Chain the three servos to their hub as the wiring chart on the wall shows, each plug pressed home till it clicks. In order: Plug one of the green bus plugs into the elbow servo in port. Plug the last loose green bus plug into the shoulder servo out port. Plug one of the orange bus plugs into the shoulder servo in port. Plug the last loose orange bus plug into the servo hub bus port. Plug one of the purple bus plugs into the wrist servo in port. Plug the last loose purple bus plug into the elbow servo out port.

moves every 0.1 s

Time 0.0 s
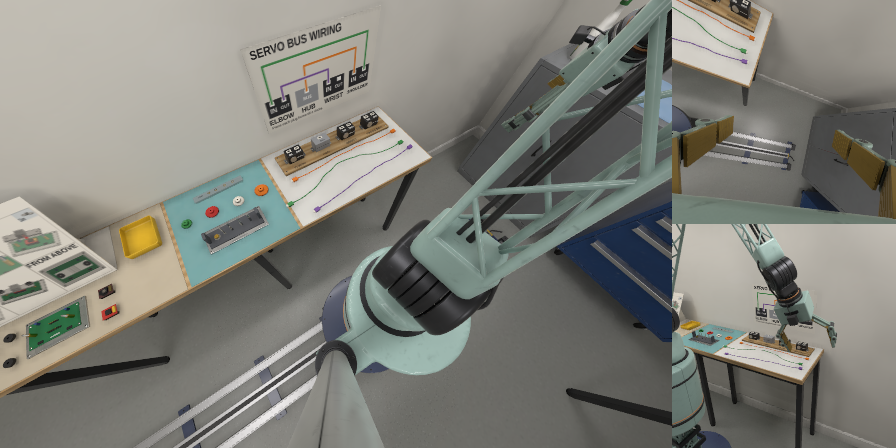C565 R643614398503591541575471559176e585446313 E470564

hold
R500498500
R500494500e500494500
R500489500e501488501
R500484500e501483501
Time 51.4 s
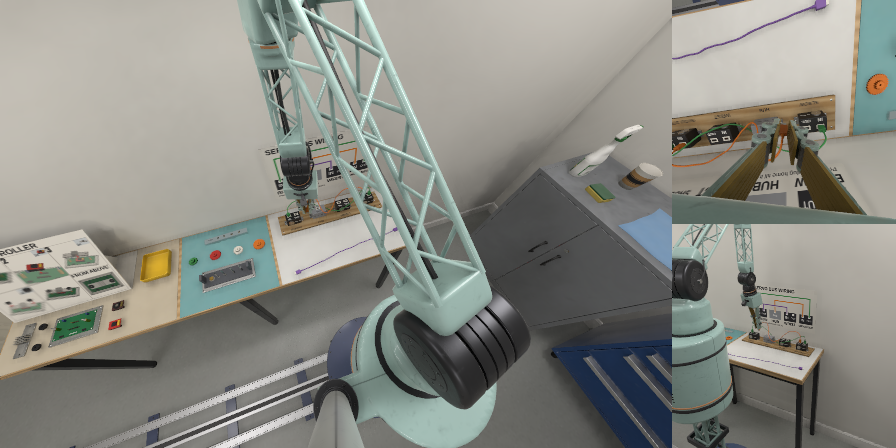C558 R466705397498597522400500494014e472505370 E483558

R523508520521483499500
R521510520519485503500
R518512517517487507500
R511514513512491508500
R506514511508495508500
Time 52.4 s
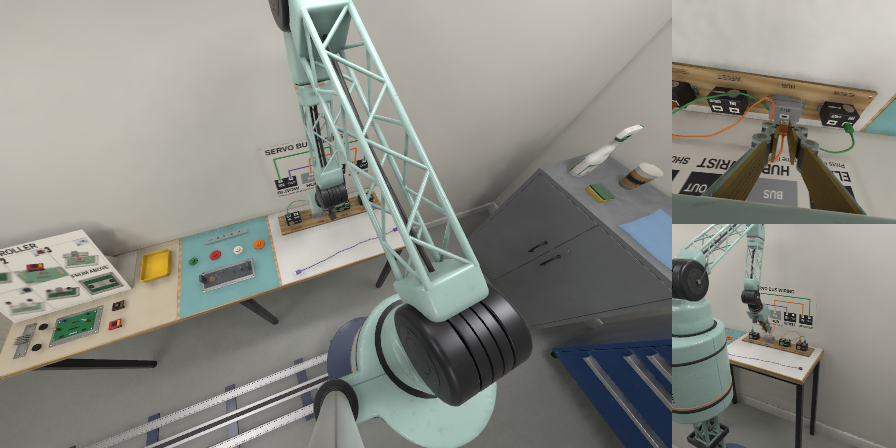C558 R477713408480584551406497467014e482527390 E483558

R500504500
R500509500
R500511501
R500509500
R500507499
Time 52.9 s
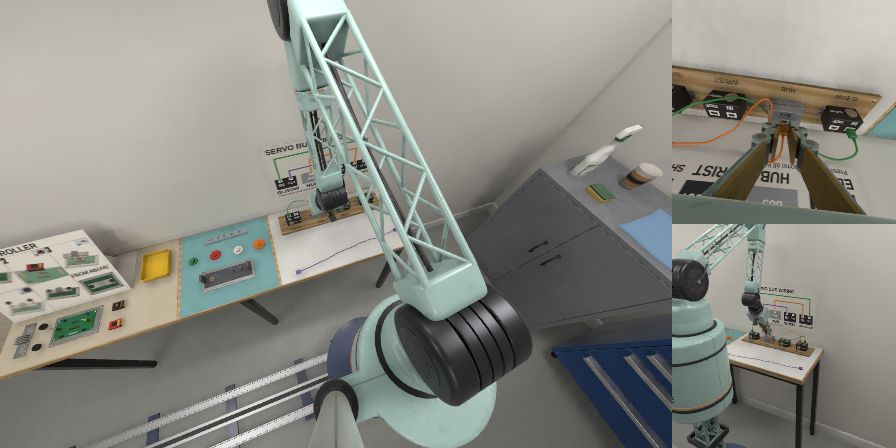C558 R477717408480584551406497467014e481532392 E483558

R500505500
R500504500
R500503500
R500505500
R500507500
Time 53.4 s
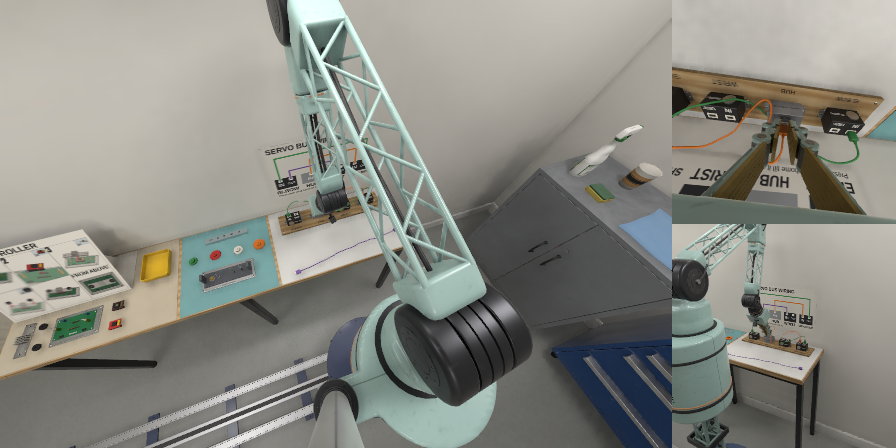C558 R477719408480583551406497467014e481534393 E483558

R500508500
R500509500
hold
hold
R500504501
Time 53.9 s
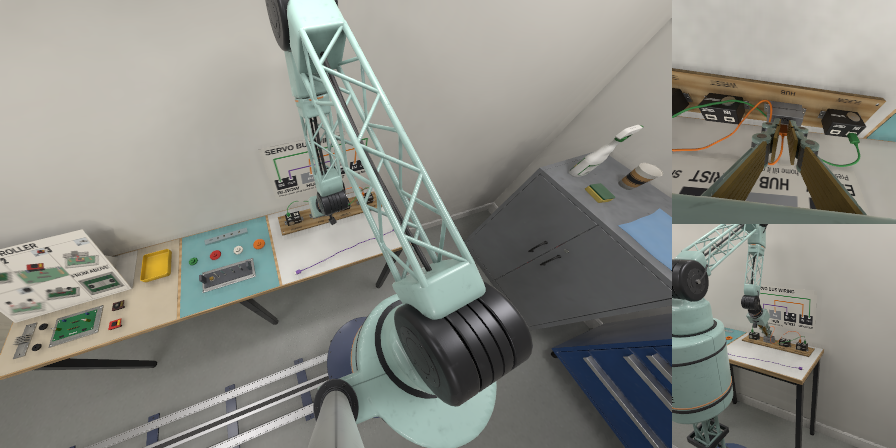C558 R477720408480583552406497467014e480536394 E483558

R500501501
R500500501
R500500500
R500500500
hold
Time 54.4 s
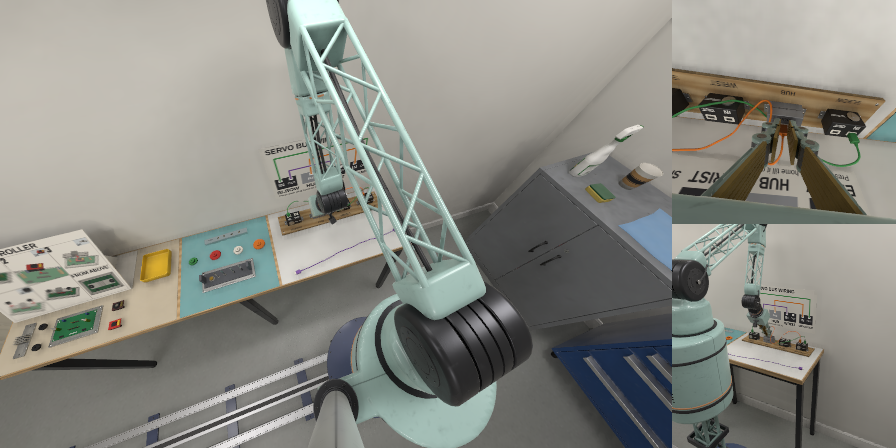C558 R477720408480584551406497467014e481535393 E483558

hold
R500500500500500500514
R500500500501500500512
hold
R500500500
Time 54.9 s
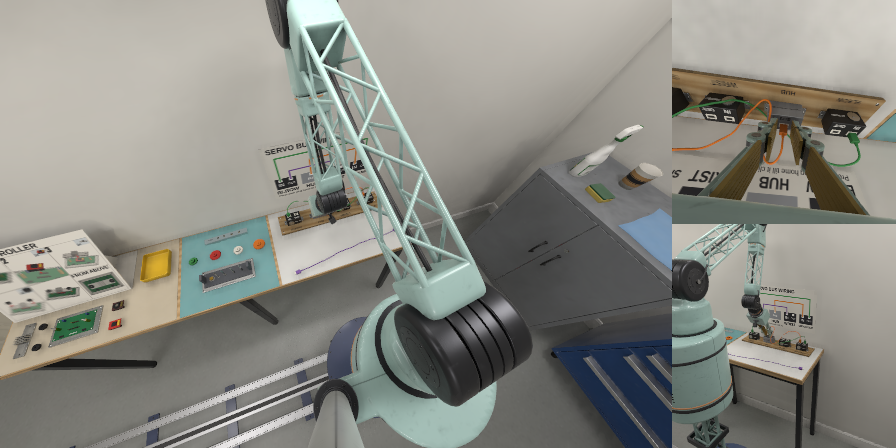C558 R477720408480583551406497467027e481535393 E483558

R501497498
R503489493
R504481490500499499500
R505475489500498498500
R508474489502495494500
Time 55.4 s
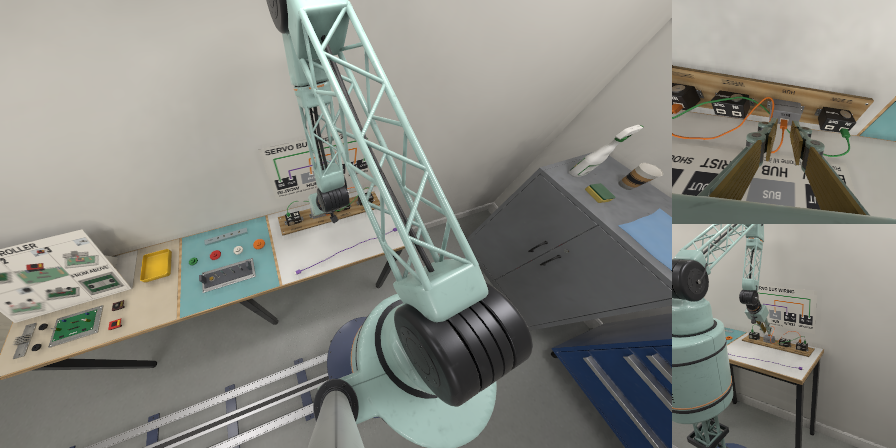C558 R479711404481584551406500465027e481528390 E483558

R512475490504491488500
R517478492506487483500
R521481495507485479500
R526484497506485477517
R530487499505485475500
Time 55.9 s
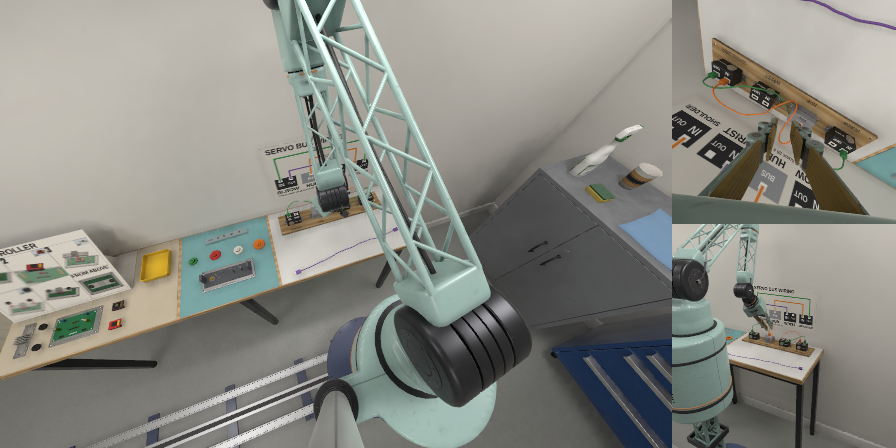C558 R490700400494583556424533443027e480518384 E483558

R534490500504486474500
R537494502503488473500
R541496501502489472500
R544499499500490471500
R546502496497490471500
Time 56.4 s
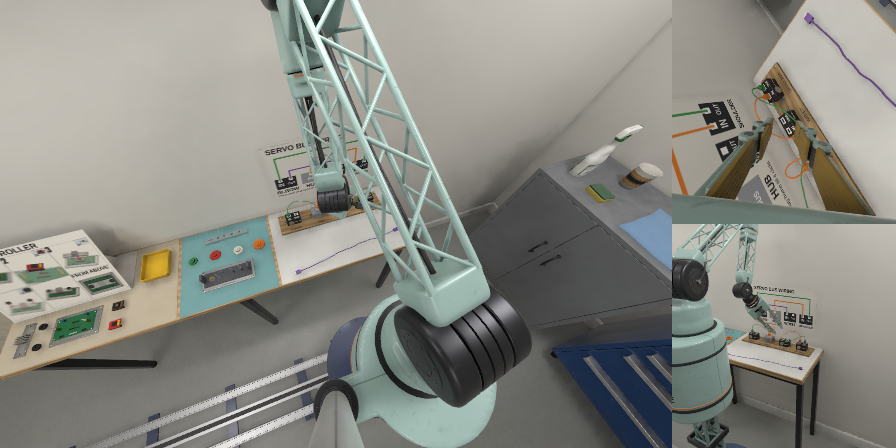C558 R511697400518579558464561429044e479518384 E483558

R547505493495491471500
R548507489494491472500
R547509485492491472500
R546511482490492473500
R544513481488492473500
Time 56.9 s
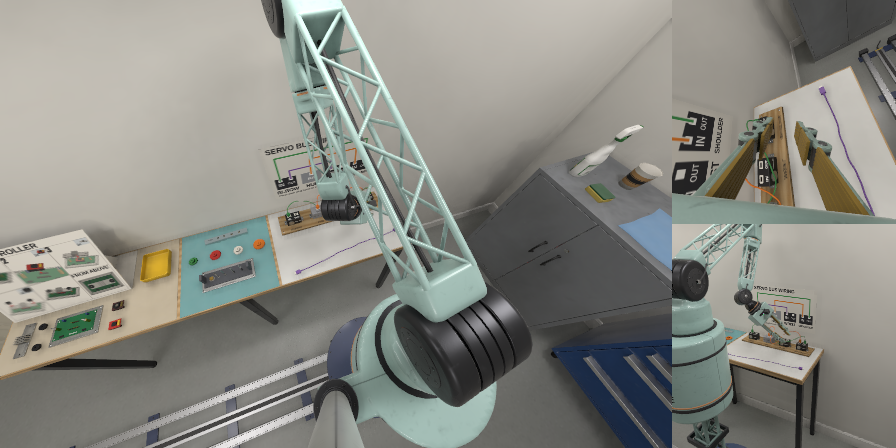C558 R536702392543574552507555417044e479530390 E483558

R542516482487492474500
R540519484486492474500
R538521487485493475500
R534525490484493476500
R531528493484494477500
